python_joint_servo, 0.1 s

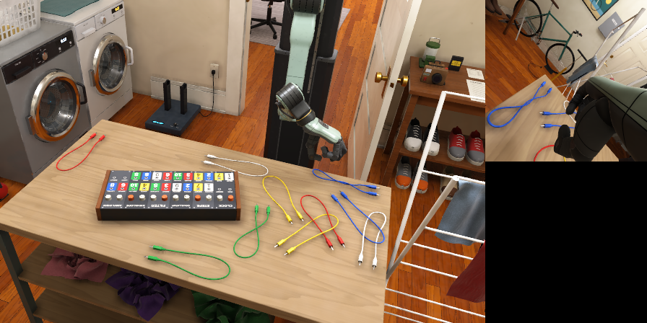R joints -6 7 123 48 -110 -68, 458 195 131, 18 15 -97, -12 98 13, 13, tips 22 34 129, 24 79 131, 8 53 90, -14 48 80. Torso joints 696. Base. Camera 1662 220 993, -77 -20 -60, -30 95 6
arm.servo_j([-0.111, 0.120, 2.153, 0.837, -1.913, -1.193])
arm.gripper.move(0.013)
arm.move_thumb(0.022, 0.034, 0.129)
arm.move_index(0.024, 0.079, 0.131)
arm.move_middle(0.008, 0.053, 0.090)
arm.move_ring(-0.014, 0.048, 0.080)
torso.move(0.696)
base.move(0.000, 0.000, 0.000)

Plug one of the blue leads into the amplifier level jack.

arm.servo_j([-0.171, 0.216, 1.935, 0.839, -1.902, -1.216])
arm.move_index(0.023, 0.078, 0.131)
